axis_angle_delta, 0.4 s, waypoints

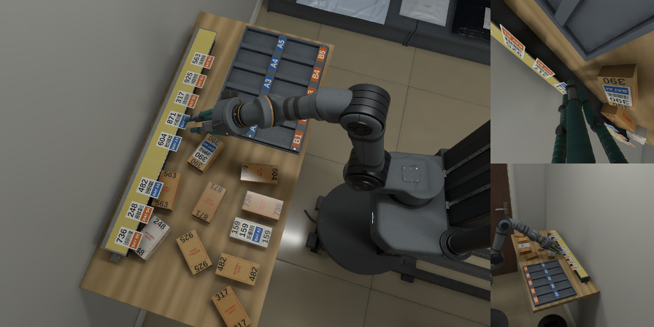R 719 -105 15, 73 -15 -67, -65 13 -75, 26. Camera 516 374 1028, 3 -34 -94, -99 -10 0

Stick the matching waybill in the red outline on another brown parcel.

position: 1.1 -0.2 -0.8; rotation: 0.05 0.08 1.00 0.1
